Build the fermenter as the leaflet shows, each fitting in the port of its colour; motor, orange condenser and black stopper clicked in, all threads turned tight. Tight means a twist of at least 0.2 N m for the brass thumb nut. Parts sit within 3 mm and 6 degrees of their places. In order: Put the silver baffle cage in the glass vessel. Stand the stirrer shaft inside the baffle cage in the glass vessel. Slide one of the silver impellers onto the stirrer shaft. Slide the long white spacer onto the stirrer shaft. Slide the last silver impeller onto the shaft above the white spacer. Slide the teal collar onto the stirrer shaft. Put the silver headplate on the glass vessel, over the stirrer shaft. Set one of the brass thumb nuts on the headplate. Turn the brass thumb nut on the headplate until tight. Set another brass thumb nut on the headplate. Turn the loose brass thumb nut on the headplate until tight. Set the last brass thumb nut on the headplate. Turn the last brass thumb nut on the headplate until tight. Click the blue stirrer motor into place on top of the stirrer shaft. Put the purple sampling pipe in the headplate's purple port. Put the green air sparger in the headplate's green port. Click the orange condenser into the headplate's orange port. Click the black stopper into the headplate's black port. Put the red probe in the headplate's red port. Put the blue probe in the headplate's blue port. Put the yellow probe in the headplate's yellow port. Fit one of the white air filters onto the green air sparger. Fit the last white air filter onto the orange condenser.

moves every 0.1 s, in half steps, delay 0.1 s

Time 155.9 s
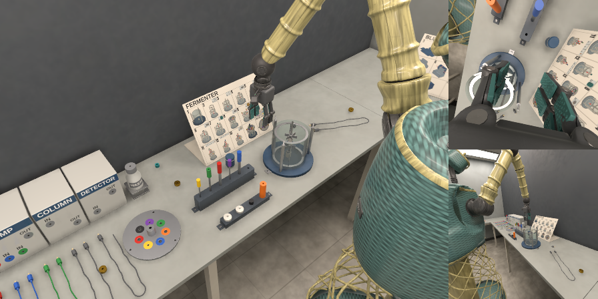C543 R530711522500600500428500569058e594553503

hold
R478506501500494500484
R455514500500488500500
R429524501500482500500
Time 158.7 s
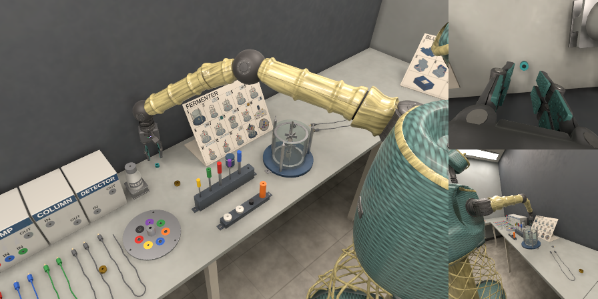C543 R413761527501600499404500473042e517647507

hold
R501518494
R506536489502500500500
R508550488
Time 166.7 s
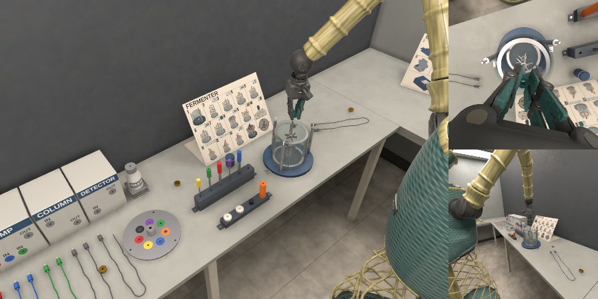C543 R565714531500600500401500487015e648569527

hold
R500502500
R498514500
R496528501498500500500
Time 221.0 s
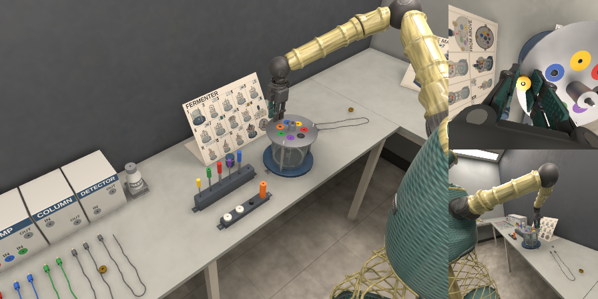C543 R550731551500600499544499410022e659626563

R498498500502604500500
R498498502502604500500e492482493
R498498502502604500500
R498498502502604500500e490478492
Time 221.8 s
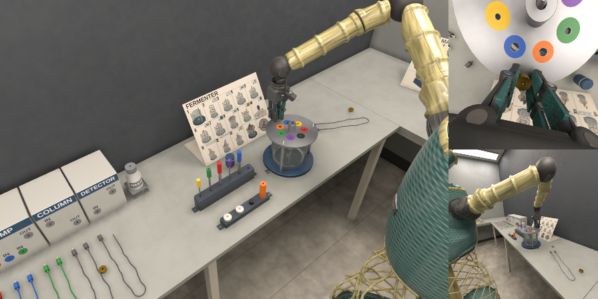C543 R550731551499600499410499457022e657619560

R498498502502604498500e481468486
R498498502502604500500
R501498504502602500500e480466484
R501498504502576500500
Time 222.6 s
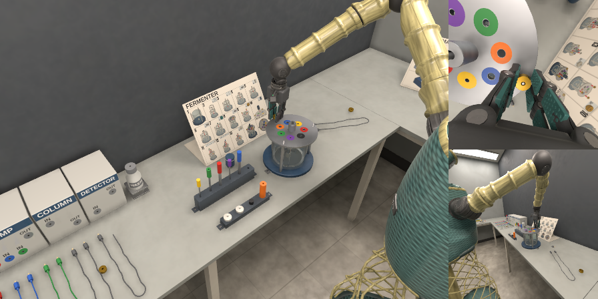C543 R549731551499600499423500564022e651609556

hold
R500496502
hold
R499500496500488498500e501506504
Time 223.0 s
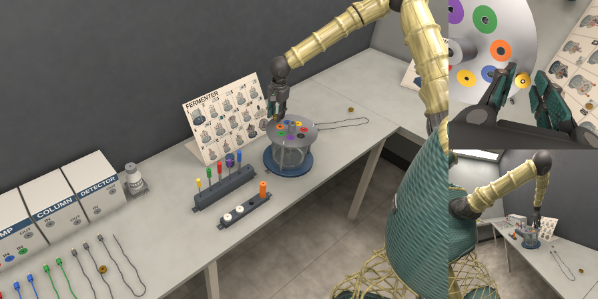C543 R550731552499600500424499565035e651608556

R500500498500450498500e508520510
R500500500500414500500e515530513
R500500500500400500500e518532515
R500498498500398500500
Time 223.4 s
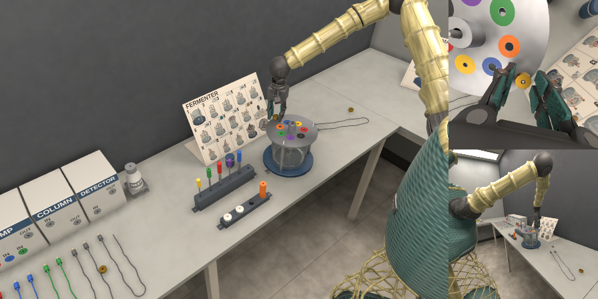C543 R550731552500600500406500534035e653612558

R500498498500396500500e515526511
R499500496500396500500
R502500498500396500500e510526510
R500500498500396500500e510528510
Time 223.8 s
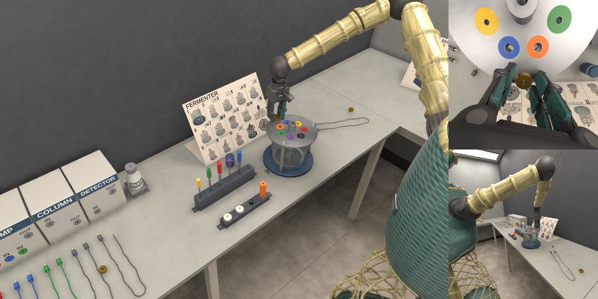C543 R549731551500600500410500457035e656618560

R500500498500396500500
R500498498500396500500e508520507
R500498498500398498500
R502500498500398498500e501518506
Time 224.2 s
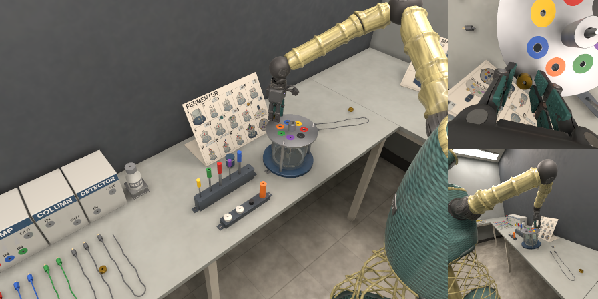C543 R549731551499600500468500405035e658623562

R500498498500396500500
R500500500498396500500e510518506
R500500498500396500500
R500500498500396500500e503514503
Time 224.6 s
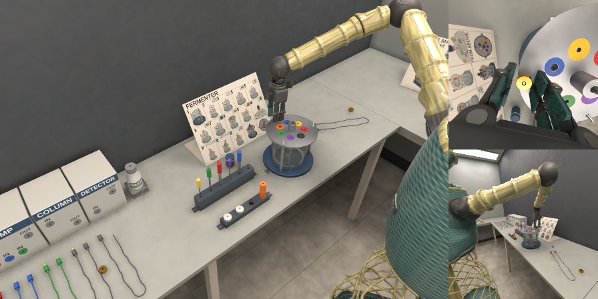C543 R550731552500600499544499410035e659626563

R500498498500396500500
R500498498500398500500e507514505
R500498498500398500500
R502500500500396498500
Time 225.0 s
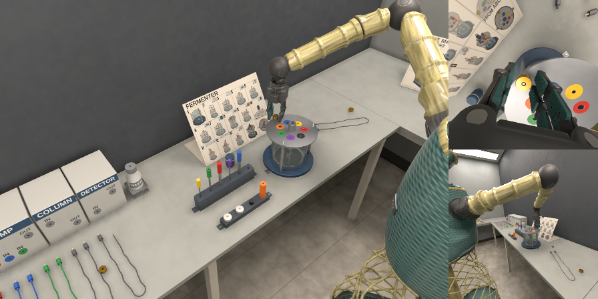C543 R549731551500600500595500469035e660629564

R500498498500396500500e505512503
R498498498500406500500
R500500498500444500500
hold
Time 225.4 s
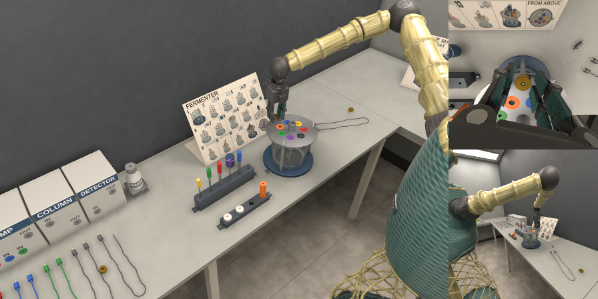C543 R549731552500600501590499543035e661631564

hold
R502498498500500500464
hold
hold
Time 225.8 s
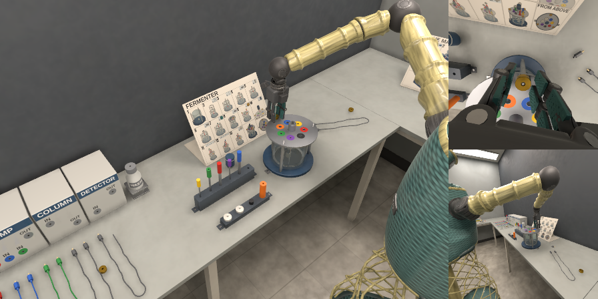C543 R549731551500600501586499550035e661631564

hold
R500498500500510500500
R500498500500548500500e500500500
R500498500500586500500
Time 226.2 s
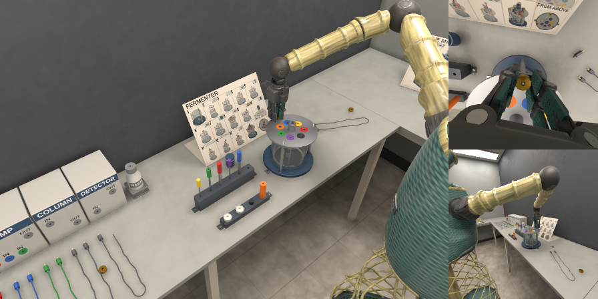C543 R549731551500600500588500548023e661631564

R500498500500602500500e500492498
R500498500500604500500
R500498500500604500500e495490497
R500498500502604500500
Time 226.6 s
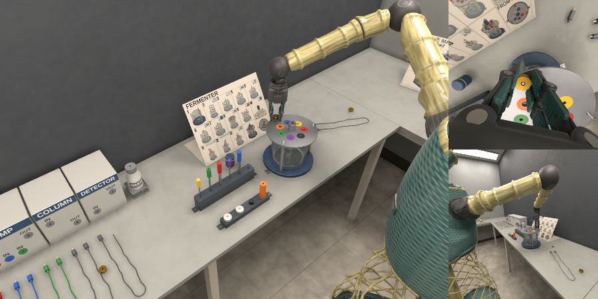C543 R550731551501600500598499479022e660629564

R500498500502604500500e497488497
R498498500502604500500
R498498500502604500500e495488497
R498498500502604500500
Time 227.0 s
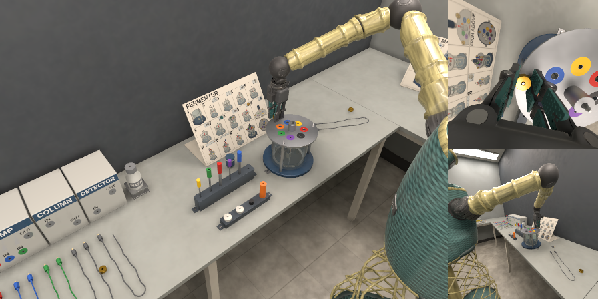C543 R550731551500600499553499415022e659627563

R498498500502604500500e495482495
R498498500502604500500
R498498502502604500500e492480493
R498498502502604500500e492482493
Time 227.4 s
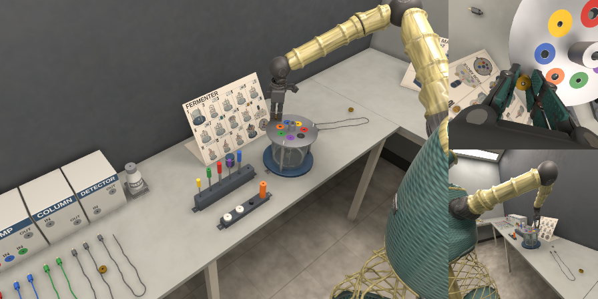C543 R550731551500600499477499403022e658624562

R498498502502604500500e490478492
R498498502502604500500e488474490
R498498502502604498500e486476491
R498498502502604498500
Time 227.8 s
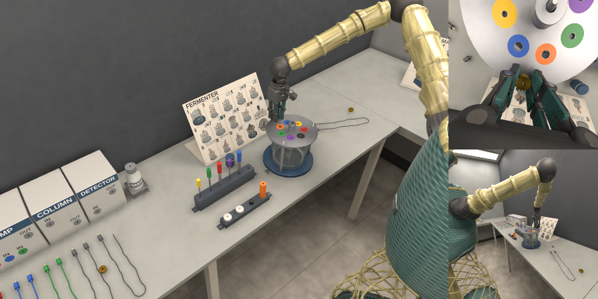C543 R550731551499600499414498448022e657620561

R498498502502604500500e481468486
R498498502504604499500e481468486
R499498504502606500500e481468486
R500496502502596500500e482468485
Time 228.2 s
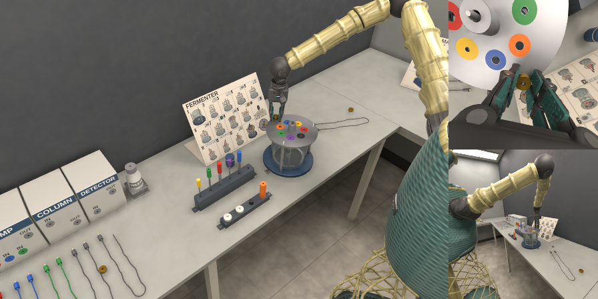C543 R549731551499600499403499523023e654614558

R500496502502560500500
hold
R500494502502508500500
hold
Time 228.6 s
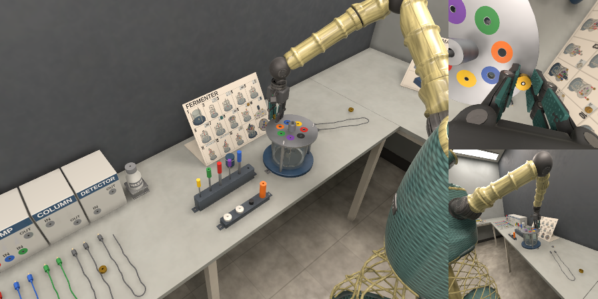C543 R549731551500600500422500562023e652610557

hold
R500494502502504500513
hold
hold
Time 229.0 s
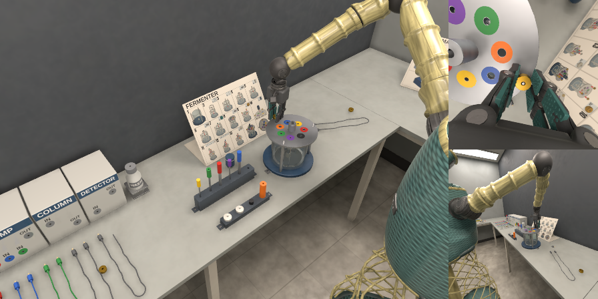C543 R549731551500600500422500563026e651610557

hold
R500494498500502500500
R500470498
R500446498e523486495
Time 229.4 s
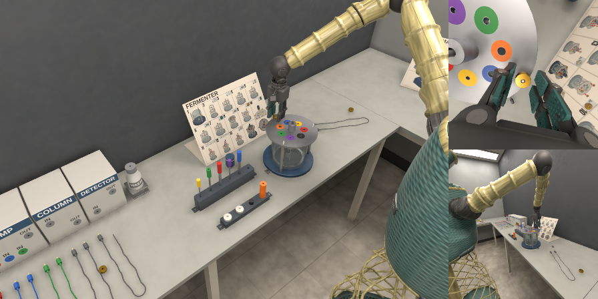C543 R550730552500600500423500564036e652609556

R500438498e525486494
R502448498e519486494
R500470498
hold
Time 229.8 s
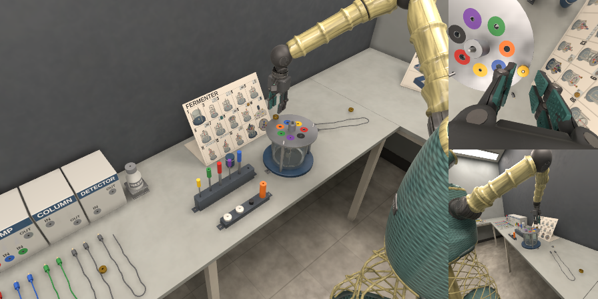C543 R550718551499600500423499564036e657606555

hold
hold
B500500501
B505500510
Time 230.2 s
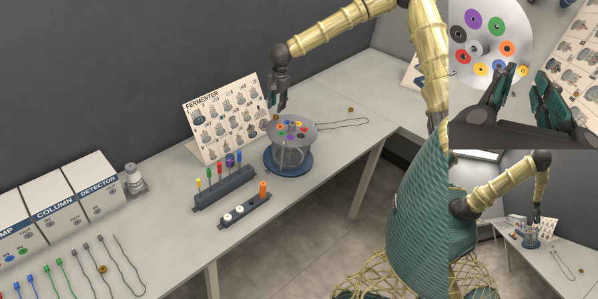C543 R549718551500600500423500564036e657605555

B514500526
R489502498 B523501537
B529501545
R494500493 B533501551
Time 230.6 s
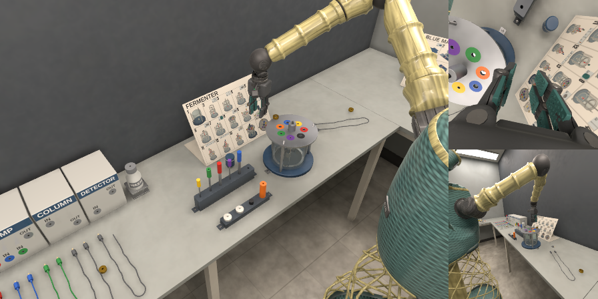C543 R523718540499600500416500555036e635605555

B536501555
R500496492 B535501556
B532501553
B527500544
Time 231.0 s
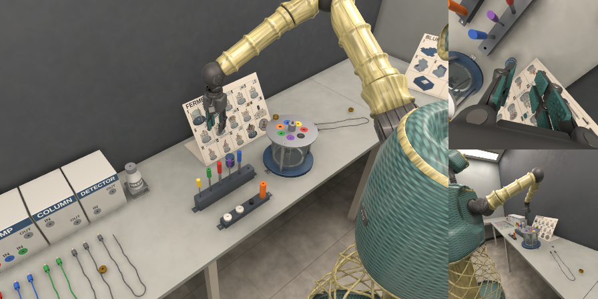C543 R480718515500600500408500538036e587604550

B519500530
R509496504 B510499517
R510498510
hold
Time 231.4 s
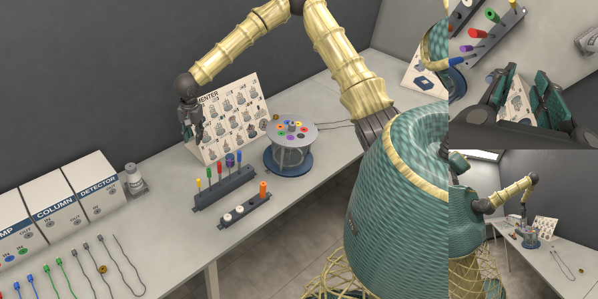C543 R464717502500600501405500531036e562605545

R500500502
hold
hold
hold
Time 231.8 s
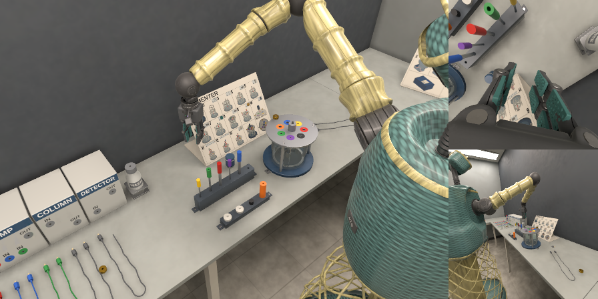C543 R463718503500600500405500531036e562605545

hold
hold
hold
hold
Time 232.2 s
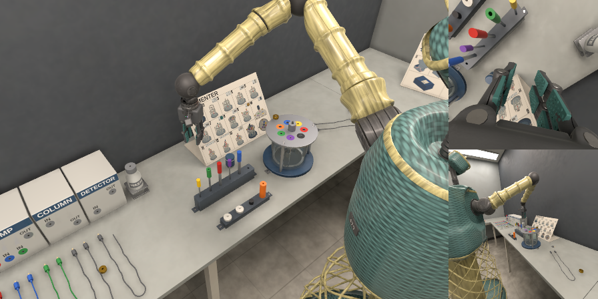C543 R464717502500600500405500531036e562605545

R490504484500492500512 B500500500
R477508462500484500500
R463518445502476500500
R455524436500470500500e433506466
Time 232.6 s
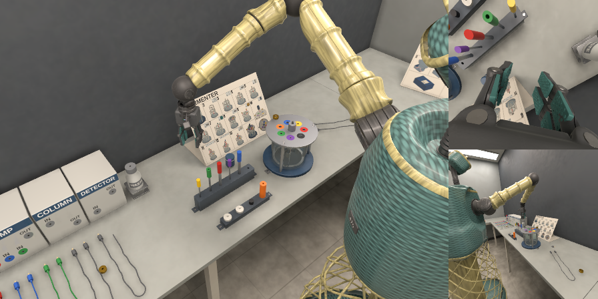C543 R460719498500600500403500523048e557605543

R450526431500466500500e429514464
R448528432500464500500
R447530434498464502500
R448528430498464502500e433518455
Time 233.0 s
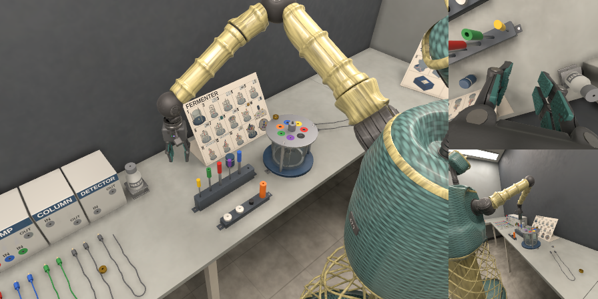C543 R449725483501600501400501497048e540606533

R449526427498464500500
R447526428498464500500
R445528428498464502500
R448528430498464502500e437528448
